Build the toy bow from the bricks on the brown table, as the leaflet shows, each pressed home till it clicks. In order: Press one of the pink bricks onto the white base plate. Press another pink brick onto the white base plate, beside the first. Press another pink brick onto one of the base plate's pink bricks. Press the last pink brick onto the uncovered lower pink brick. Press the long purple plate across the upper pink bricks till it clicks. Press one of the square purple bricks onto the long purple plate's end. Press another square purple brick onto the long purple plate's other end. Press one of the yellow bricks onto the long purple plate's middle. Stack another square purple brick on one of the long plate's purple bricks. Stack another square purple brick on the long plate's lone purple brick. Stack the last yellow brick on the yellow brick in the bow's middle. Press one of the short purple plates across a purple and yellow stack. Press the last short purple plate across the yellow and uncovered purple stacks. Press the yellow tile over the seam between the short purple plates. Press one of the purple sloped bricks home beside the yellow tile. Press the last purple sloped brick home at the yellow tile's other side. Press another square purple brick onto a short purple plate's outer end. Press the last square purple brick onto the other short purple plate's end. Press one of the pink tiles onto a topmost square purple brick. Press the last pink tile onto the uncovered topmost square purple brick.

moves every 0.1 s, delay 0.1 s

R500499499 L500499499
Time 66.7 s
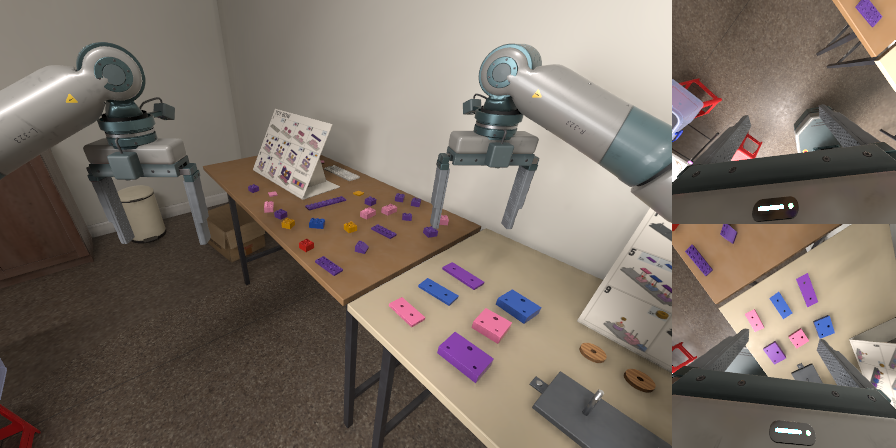C531 R566580377500600500600500498128e617548318 L425579364500600500600500498128e369548311

R500498499 L500498499
R500495499e498497501 L500495499e502497502
R500490499e498492501 L501490499e502492502
R501485499e499486501 L501484499e502486502
R501479498e499481501 L501479498e501481501
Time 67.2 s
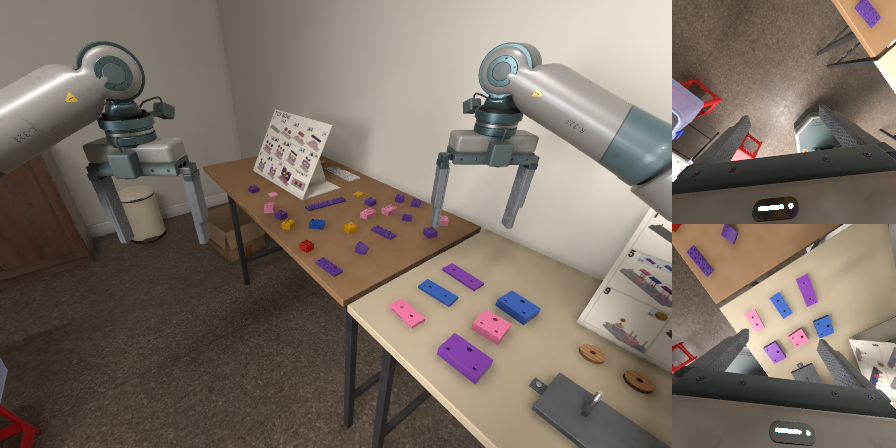C531 R566579377500600500600500498128e616548318 L425579364500600500600500498128e369549311

R501475498e498477501 L500474498e501476501
R500470499e497474502 L500470499e502474502
R500467499e496471502 L500467499e503472502
R500468499e497472502 L501469499e503473503
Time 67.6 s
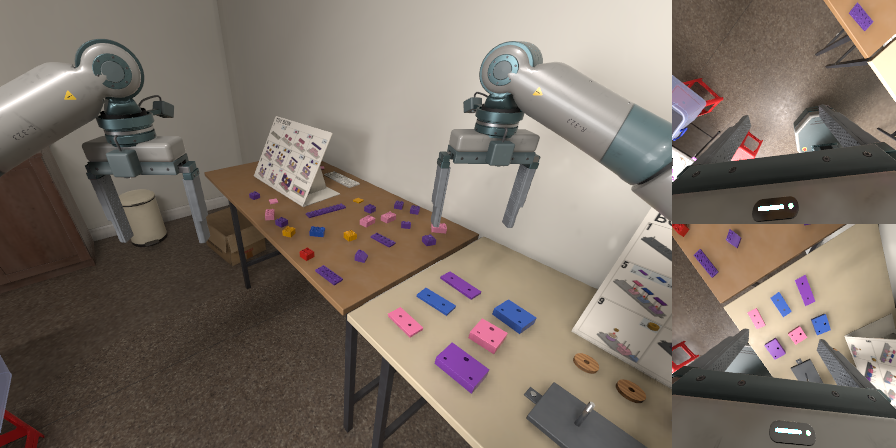C531 R566579376500600500600500498128e616548318 L425578364500600500600500498128e369549311

R500470499e498472501 L500470499e502472502
R500471499e498473501 L500471499e502473502
R500473499e498474501 L500473499e501474501
R500474499e498476501 L500474499e501476501
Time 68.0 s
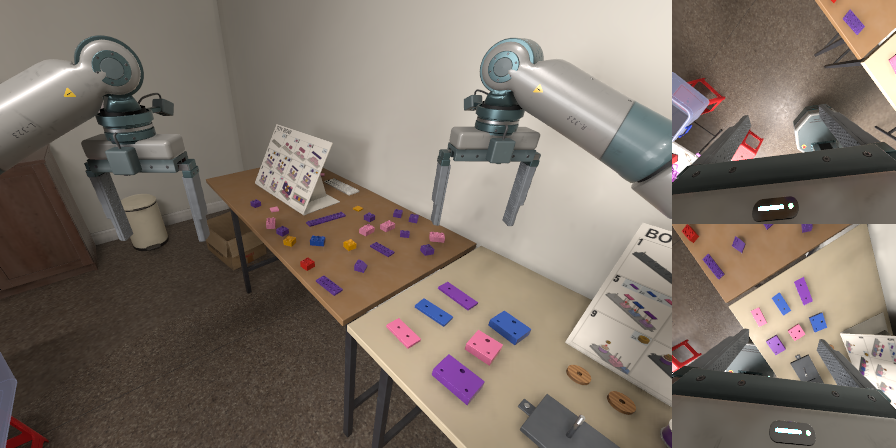C531 R566578377500600500600500498128e616548318 L425577364500600500600500498128e370548311

R500475499e498476501 L501475499e501476502
R500472499e498474501 L501472499e502474502
R500472498e498474501 L501472498e502474502
R500474498e498475501 L500473498e502475502
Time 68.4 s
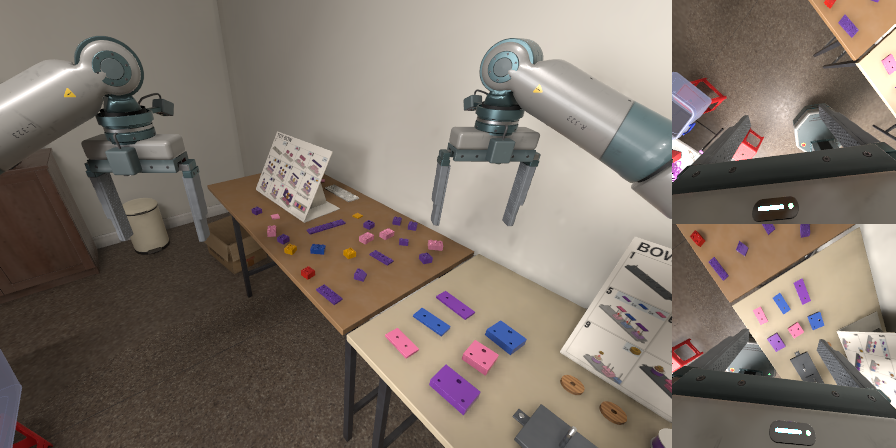C531 R566578377500600500600500498128e616548318 L425577364500600500600500498128e370548311

R500475498e498477501 L500475498e502477502
R500476499e498478501 L500477499e501478502
R500474499e498476502 L500474499e502476502
R500472499e498474502 L500472499e502473502
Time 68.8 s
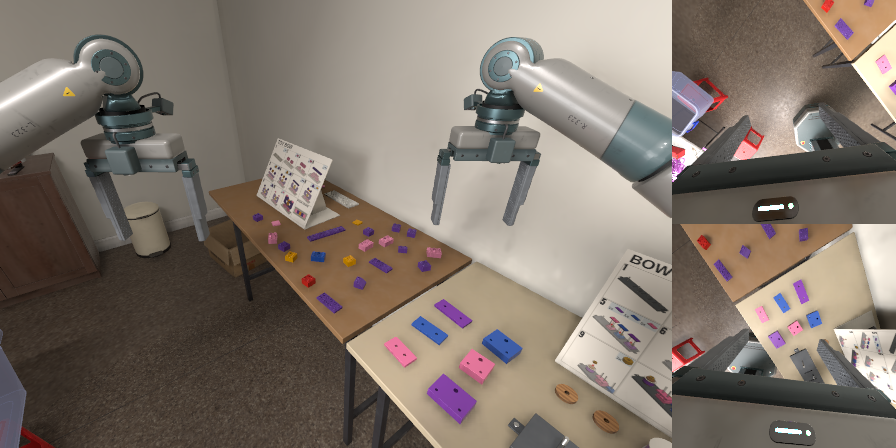C531 R566578376500600500600500498128e616548318 L425577363500600500600500498128e369548311

R501470499e498472501 L501469499e502471502
R501470498e498472501 L501469499e502471502
R501472498e498473501 L501471499e502473502
R500472499e498474501 L500472499e502474502
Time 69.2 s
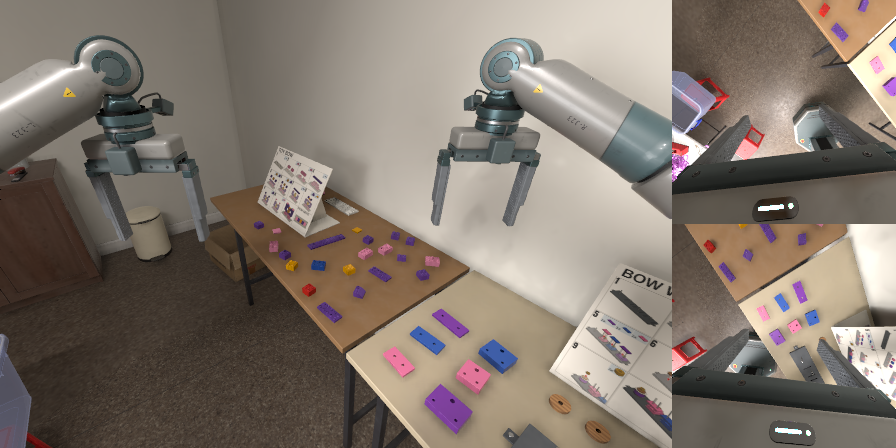C531 R566578376500600500600500498128e616548318 L425577364500600500600500498128e370548311

R500472499e498473502 L500473499e502474502
R500470499e498472502 L500471498e502473502
R500470498e498472501 L500470498e502472502
R500472498e498473501 L500471498e502473502
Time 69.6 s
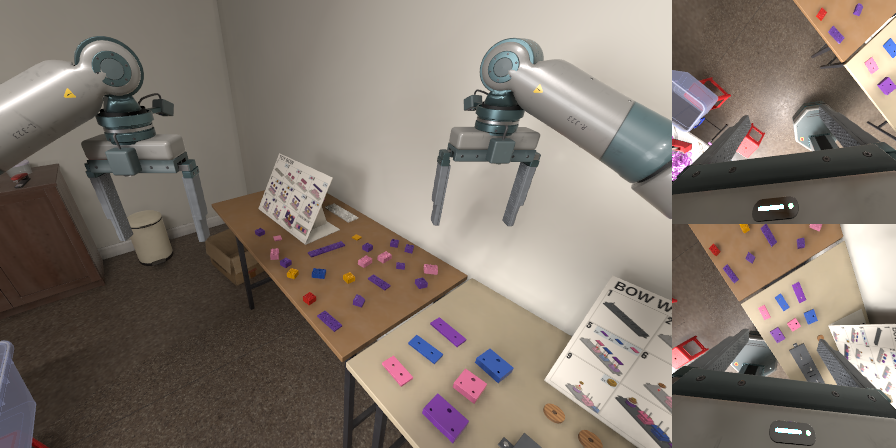C531 R566578376500600500600500498128e616548318 L425578363500600500600500498128e370549310

R501473498e498474501 L501473499e502474502
R501474499e498475502 L501473499e502475502
R500472499e498474502 L501472499e502473502
R500473499e498473502 L500472498e501473502
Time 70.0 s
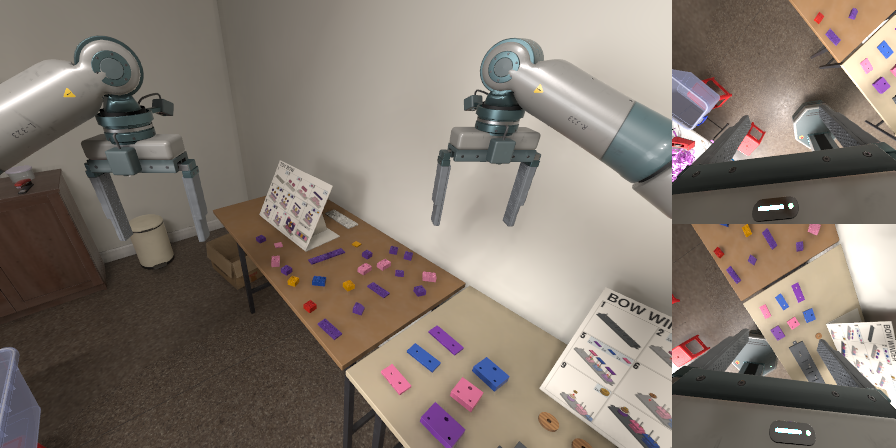C531 R566578376500600500600500498128e616548318 L425578363500600500600500498128e369548310

R500475498e499474501 L500475498e500474501
R500480498e499479501 L500480498e501479501
R501485499e498485501 L501485499e501485502
R501491499 L501491499e502491502
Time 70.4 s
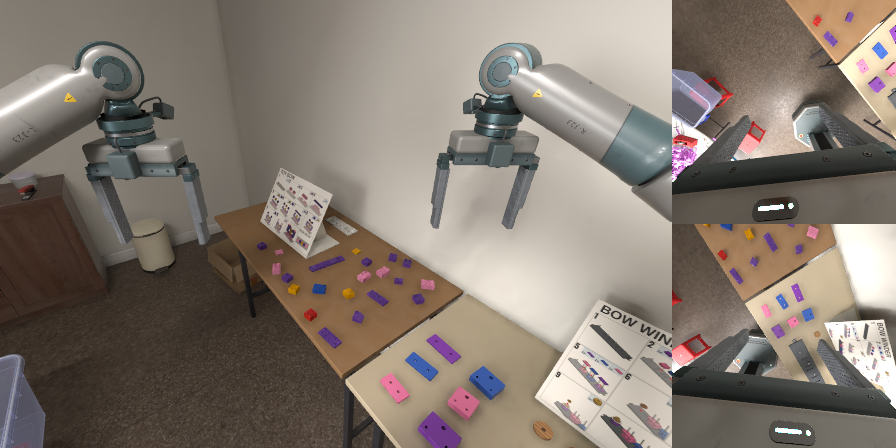C531 R565579376500600500600500498128e617548318 L425579363500600500600500498128e369549310

hold
hold
hold
R500498498
B501501500
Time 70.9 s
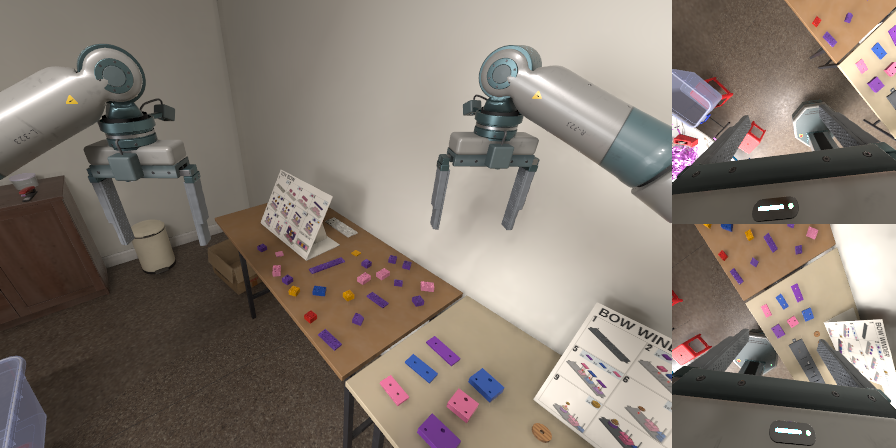C531 R566580376500600500600500498128e617548318 L425580363500600500600500498128e369548310

B503502499
B506505499
B510507498
B514510497
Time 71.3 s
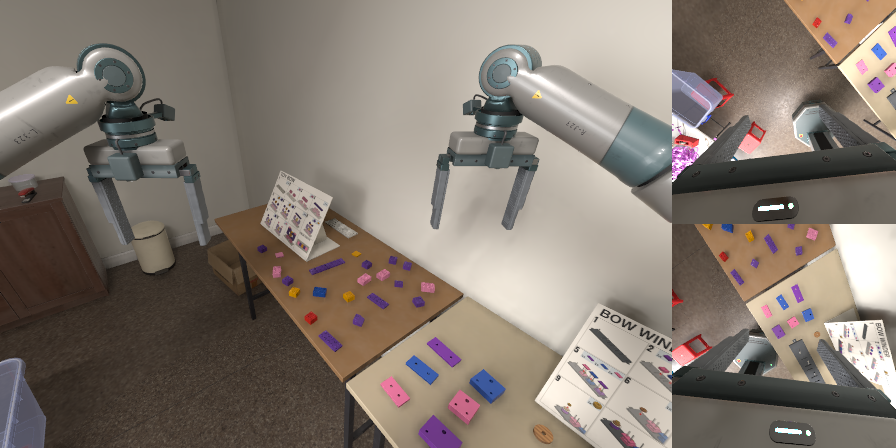C531 R565580377500600500600500498128e617548318 L425579364500600500600500498128e369548310

B517512497
B519515496
B522516495
B526519495
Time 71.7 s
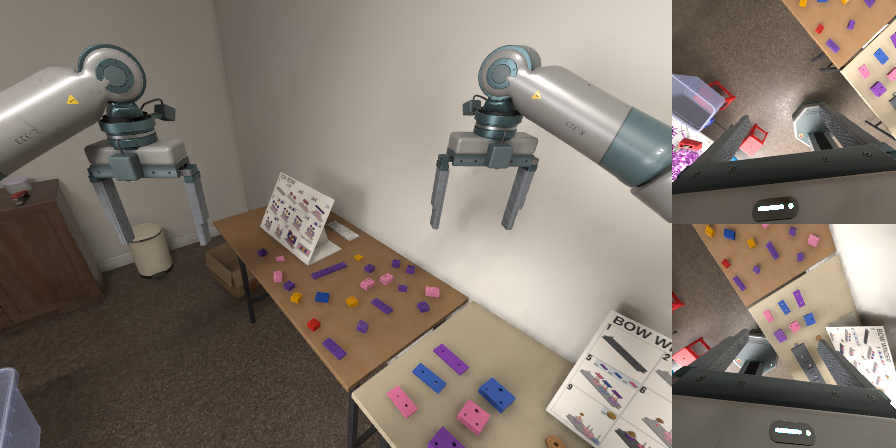C531 R566580376500600500600500498128e617548317 L425580364500600500600500498128e370548309

B529521495
B531523494
B534525493
B537527492
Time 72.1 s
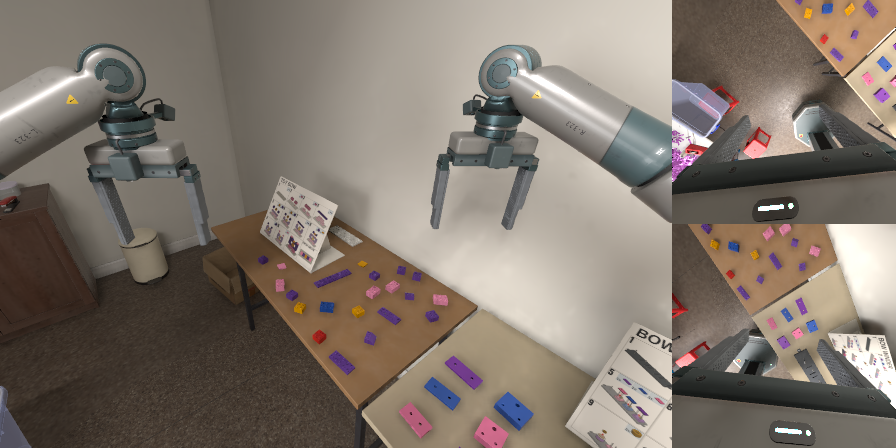C531 R566580377500600500600500498128e618548317 L425579364500600500600500498128e370548308

B539528492
B542530492
B544532491
B546534491
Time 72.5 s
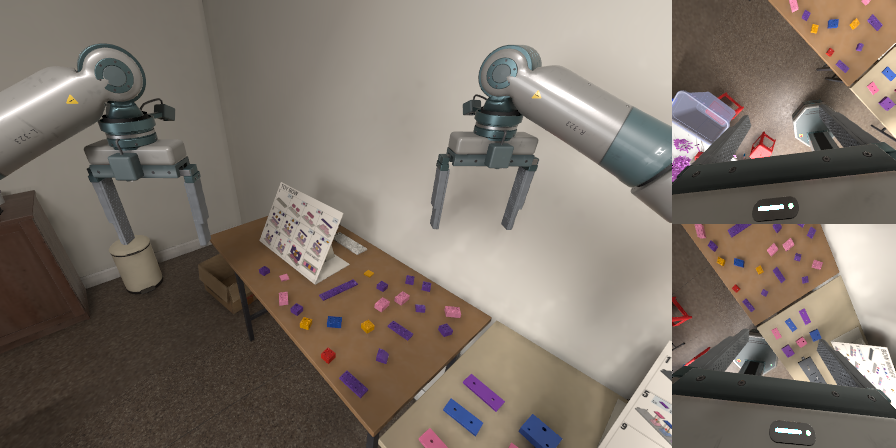C531 R566580377500600500600500498128e618548316 L425579364500600500600500498128e370548308

L499499499 B547535491
B550536490
B551537489
B552538490
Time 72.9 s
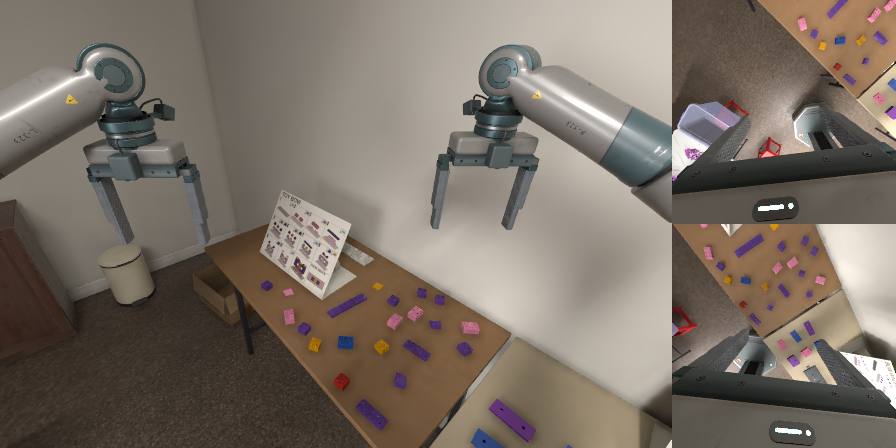C531 R566580376500600500600500498128e618548316 L425579364500600500600500498128e371548307

B553539490
B555539489
B556540488
B556541489
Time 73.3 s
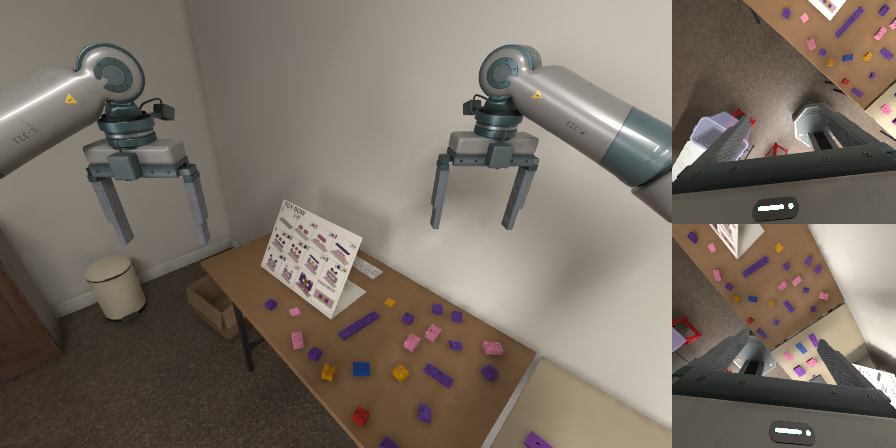C531 R566580376500600500600500498128e618548316 L425579363500600500600500498128e371548307

B556541489
B557541489
B557541489
B557541489
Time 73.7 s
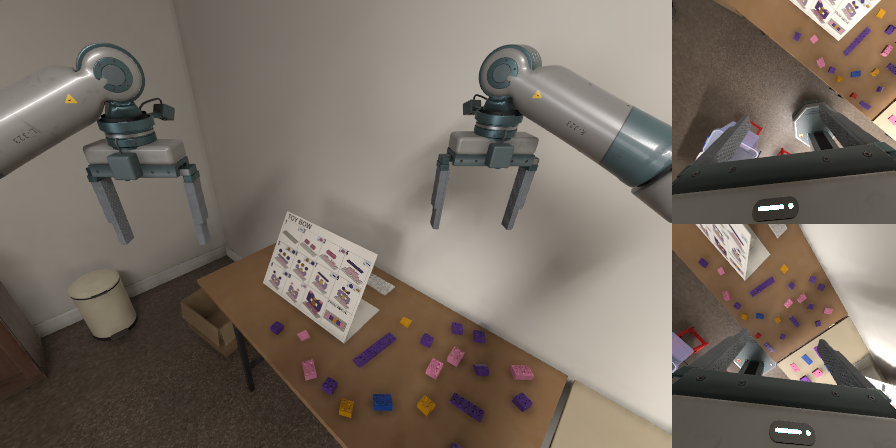C531 R566580376500600500600500498128e619548315 L425579363500600500600500498128e371548307

B556541488
B556541488
B555540489
B554539490
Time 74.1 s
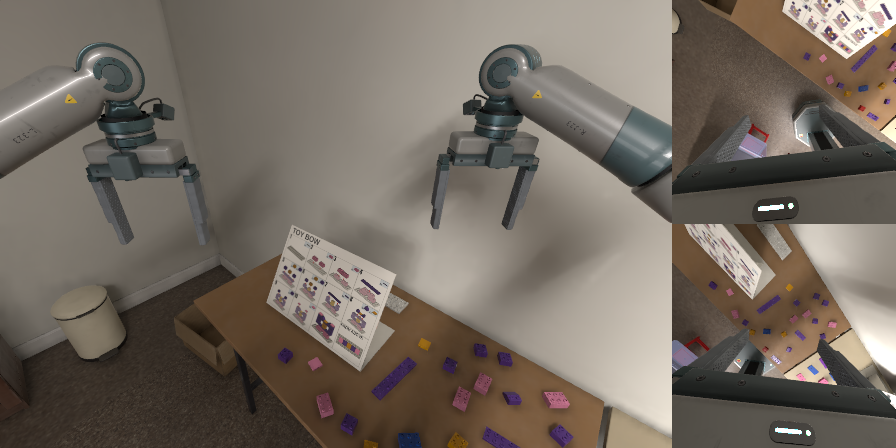C531 R566580376500600500600500498128e619548315 L425579363500600500600500498128e371548306

B553538490
B552537489
B550536490
B548535490
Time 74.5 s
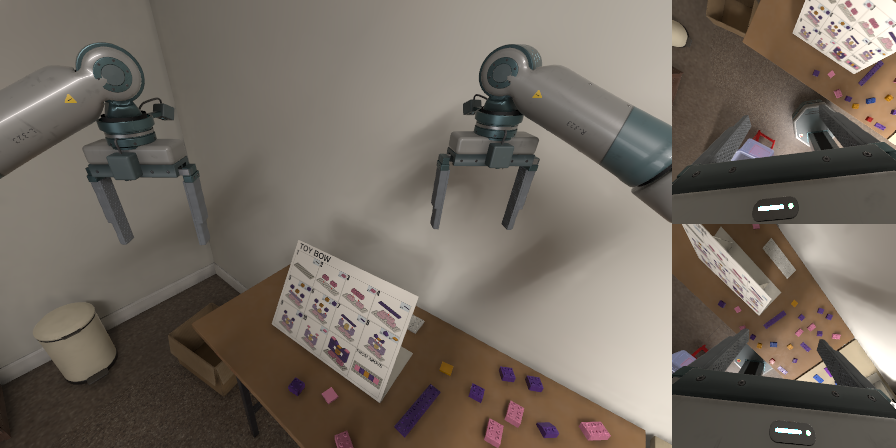C531 R566580376500600500600500498128e618548315 L425579363500600500600500498128e371548307

B546534491
B544533491
B542531492
B540529492
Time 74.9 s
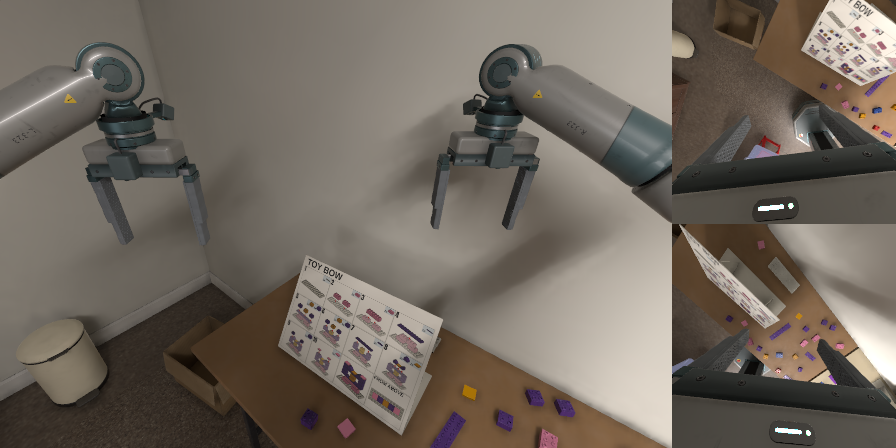C531 R566580376500600500600500498128e618548316 L425579363500600500600500498128e370548307

B538527492
B536526493
B533524494
B529522494
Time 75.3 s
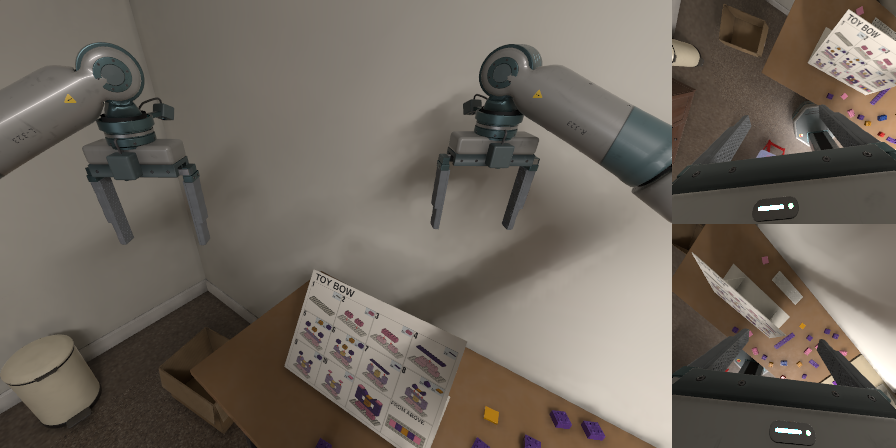C531 R566580376500600500600500498128e618548316 L425579363500600500600500498128e370548308

B526519494
B524517495
B521515496
B517513497
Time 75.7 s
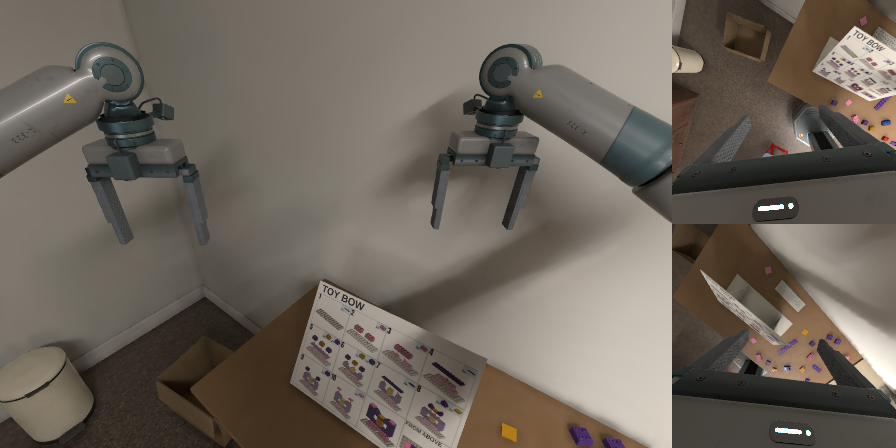C531 R566580376500600500600500498128e618548317 L425579363500600500600500498128e370548308

B514510497
B511508498
B508506498
B504503499
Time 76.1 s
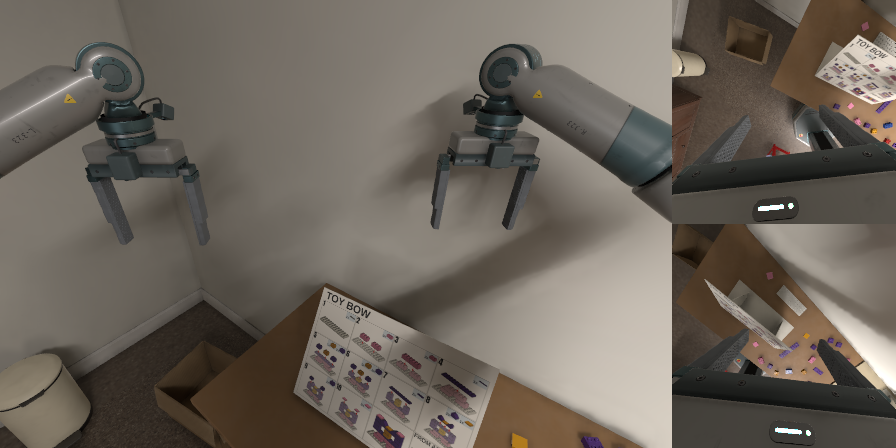C531 R566580376500600500600500498128e617548317 L425579363500600500600500498128e369548309

hold
hold
R506511492502500500460e511500493
R511525486503501500460e525500483
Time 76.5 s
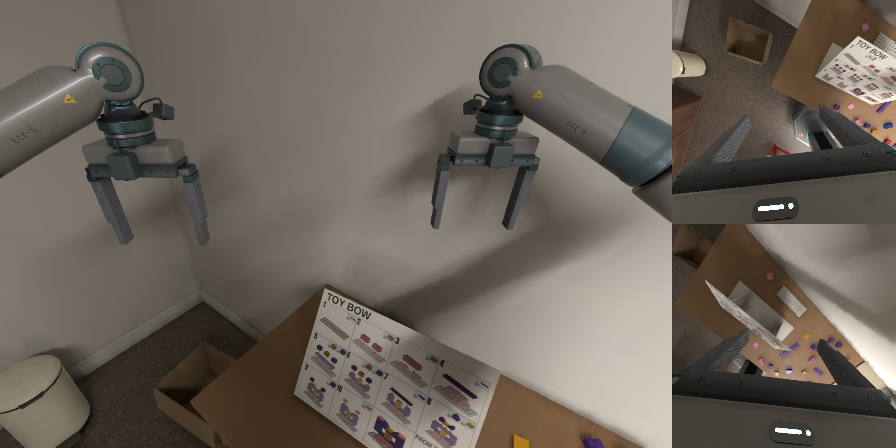C531 R566580376500600500600500498128e617548318 L425579363500600500600500498128e369548310

R518540478504502500460e538497472
R523549472503502500460e543505467
R528557465503503501469e545516464
R531563460502503501500e545527462
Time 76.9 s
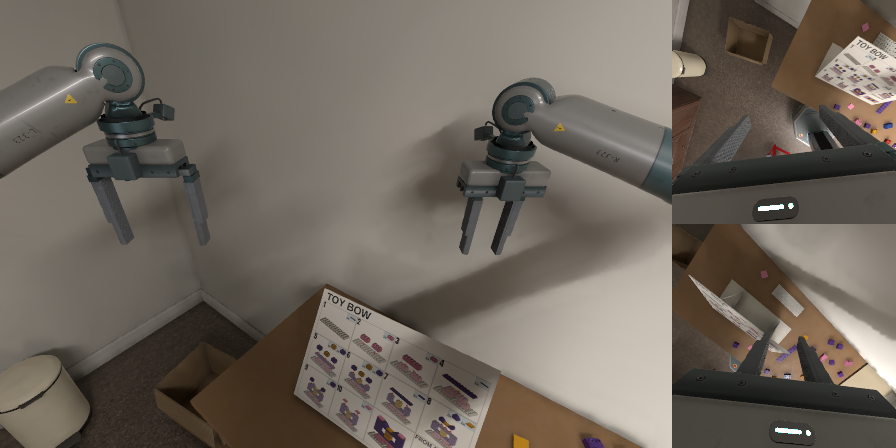C531 R571593369501600504600499496048e628547310 L425579363500600500600500498128e369548310

R533567456501504501500
R535569454501504501500
R537572451500504500500e539540453 Le502502502
R538573450499505500500
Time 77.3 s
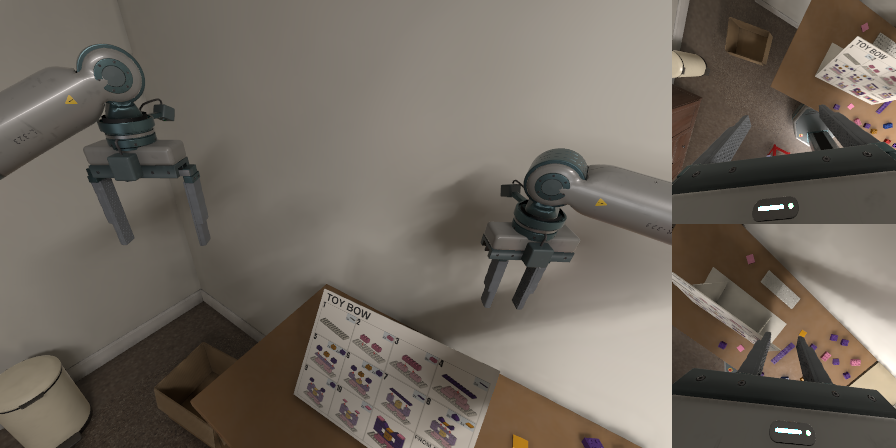C531 R582616356500600506600500492048e642557296 L425580363500600500600500498128e369548310

R539574448499505500500
R539574448499505500500
R540574447498505501500
R540574447498505501500
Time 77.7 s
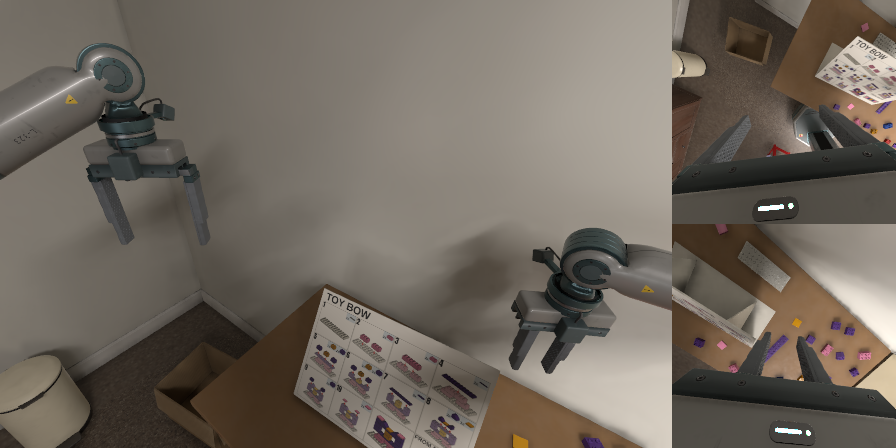C531 R595641339501600505599500486048e654569278 L425579364500600500600500498128e369548310

R539573448498506500500
R538571449498505500500
R537568451499505500500
R536565452499505500500
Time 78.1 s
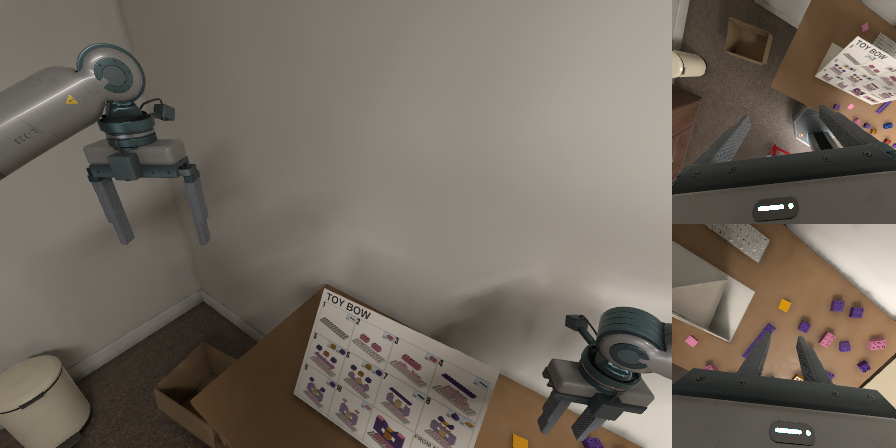C531 R608665323501600503598500480048e661575261 L425579364500600500600500498128e369548311

R534561455499505500500
R531557458499504500500
R527550463499504500500
R523543468499503500500
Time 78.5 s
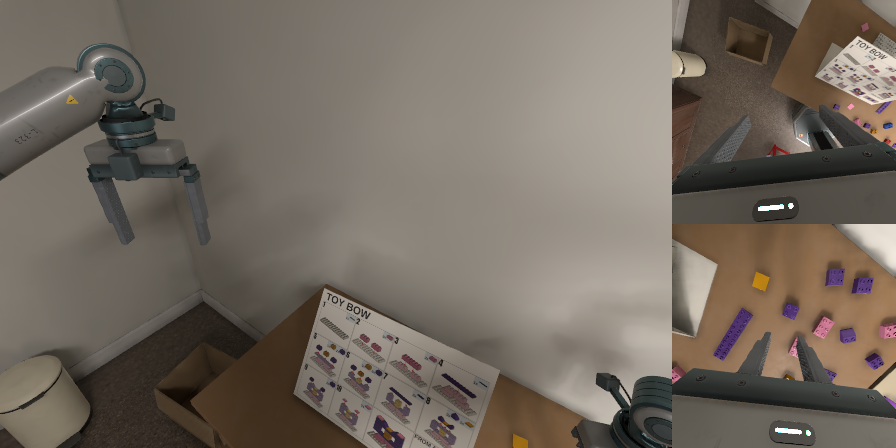C531 R619686308500600501597500475048e664577249 L425579364500600500600500498128e369548311

R518532476499502500500
R513522483499502500500
R507512490
hold
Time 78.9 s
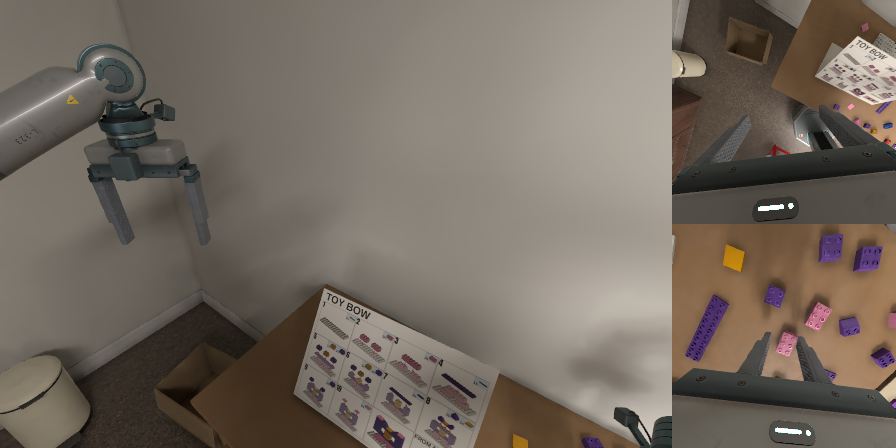C531 R625697301500600500596500472048e664578245 L425579364500600500600500498128e369548311

hold
hold
R499499499
hold
hold
R498498498
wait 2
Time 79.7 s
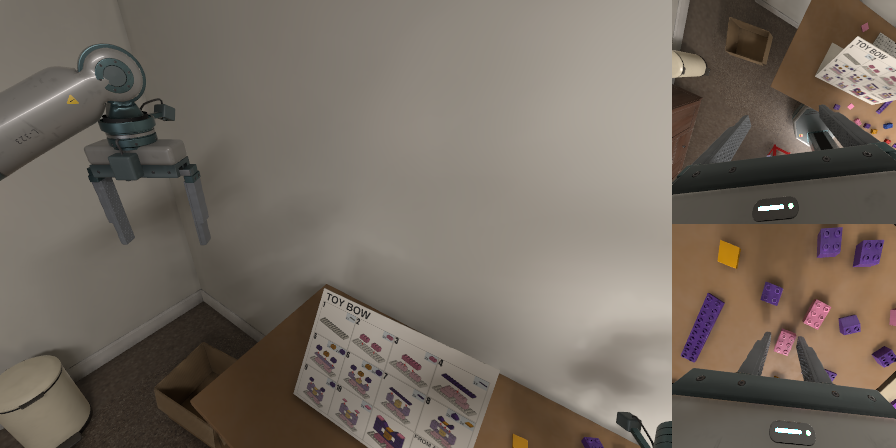C531 R625698300500600500596500472048e664578245 L425579364500600500600500498128e369548311

hold
hold
R500495496500507500500
R501493493500515500500
R501495490500519500500
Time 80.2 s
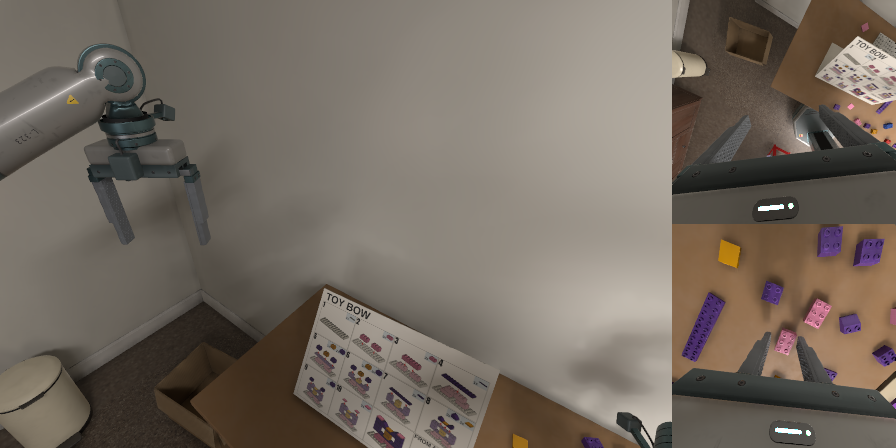C531 R625697299500600500595500470048e664578245 L425579364500600500600500498128e369548311

R501501490500518500500
R500510493500512500500
R499518496e498506510
R499519498
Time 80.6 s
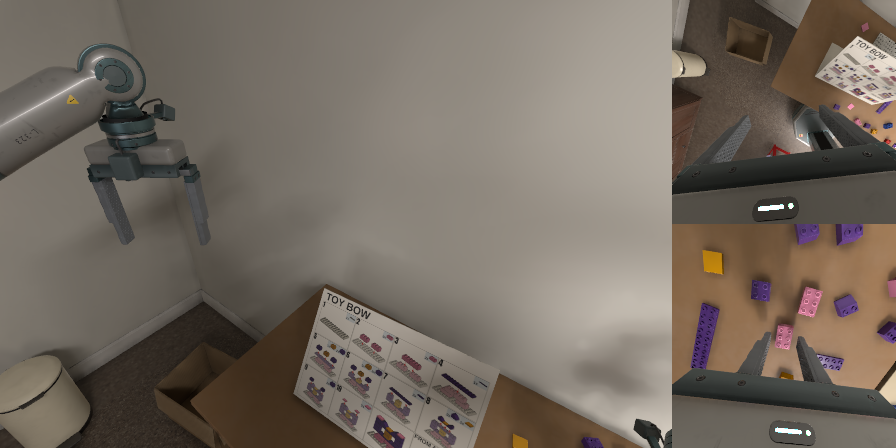C531 R626697297500600500588500452048e665577243 L425579364500600500600500498128e369548311

R499516499
R499509499
hold
hold
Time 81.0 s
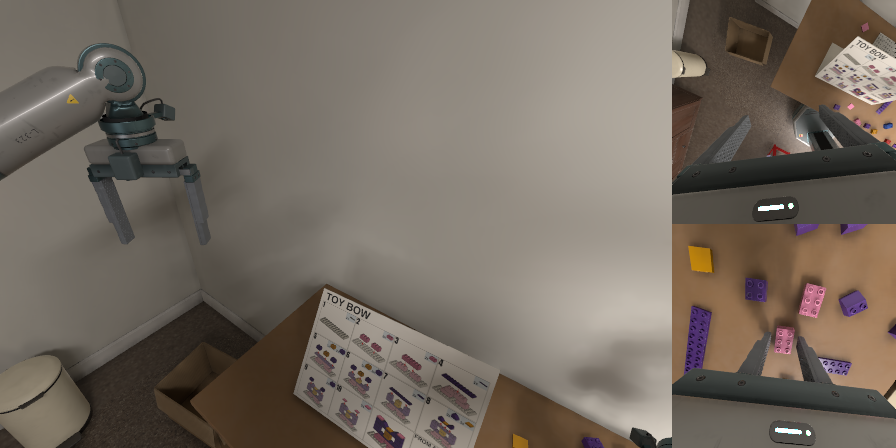C531 R625703296500600500587500450048e664579246 L425579364500600500600500498128e369548311

hold
hold
R500499500500500500460
R500499499500500500460
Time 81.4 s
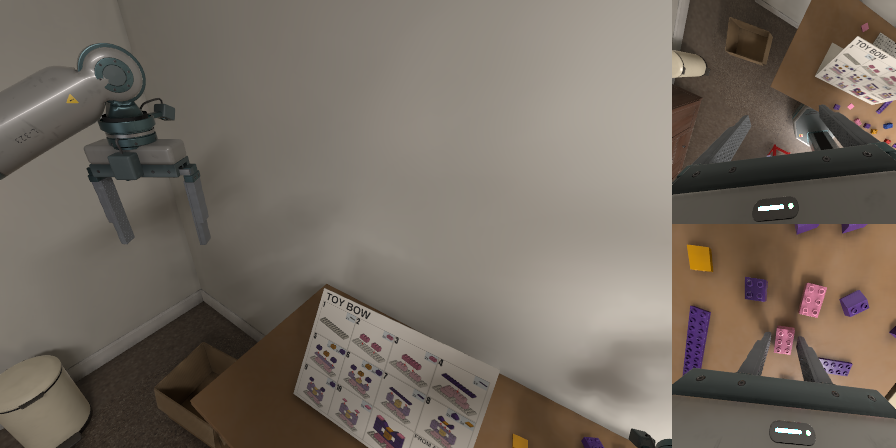C531 R625703297500600500587500450048e664579246 L425579364500600500600500498128e369548311

R500499499501500500461
hold
R499497499
R499486499500500500500
